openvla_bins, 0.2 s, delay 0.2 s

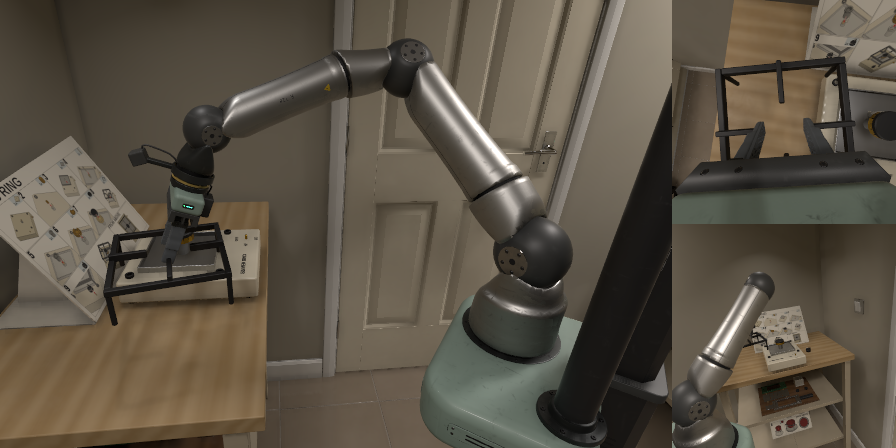R -297 41 767, -40 87 29, -34 -44 83, 55. Base. Camera 582, 4 -89 -45

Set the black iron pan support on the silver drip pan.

120 115 155 129 135 132 148 128 128 128
